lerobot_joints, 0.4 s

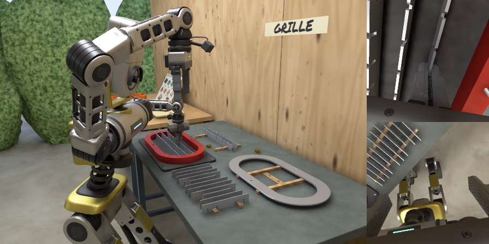R joints 160 28 -115 87 -31 107 -125, 315 -132 424, 0 0 -100, 0 -100 0, 110. L joints 95 133 -100 128 -96 88 120, 149 494 36, 0 0 -100, 83 55 0, 3. Torso joints 346. Base. Camera 495 -958 569, -21 94 -27, 98 20 -4
{"right_j1.pos": 160.2, "right_j2.pos": 27.9, "right_j3.pos": -115.0, "right_j4.pos": 87.5, "right_j5.pos": -31.0, "right_j6.pos": 107.1, "right_j7.pos": -125.4, "right_grip.pos": 100, "left_j1.pos": 95.2, "left_j2.pos": 132.6, "left_j3.pos": -99.7, "left_j4.pos": 128.3, "left_j5.pos": -96.5, "left_j6.pos": 87.7, "left_j7.pos": 119.8, "left_grip.pos": 2, "t1.pos": 345.6, "forward.pos": 0.0, "left.pos": 0.0, "turn_left.pos": 0.0}

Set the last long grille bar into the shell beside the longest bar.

{"right_j1.pos": 160.2, "right_j2.pos": 27.8, "right_j3.pos": -115.0, "right_j4.pos": 87.4, "right_j5.pos": -31.0, "right_j6.pos": 107.0, "right_j7.pos": -125.4, "right_grip.pos": 100, "left_j1.pos": 95.1, "left_j2.pos": 132.6, "left_j3.pos": -100.1, "left_j4.pos": 128.2, "left_j5.pos": -96.8, "left_j6.pos": 87.3, "left_j7.pos": 119.8, "left_grip.pos": 19, "t1.pos": 345.5, "forward.pos": -0.1, "left.pos": 0.0, "turn_left.pos": 0.0}
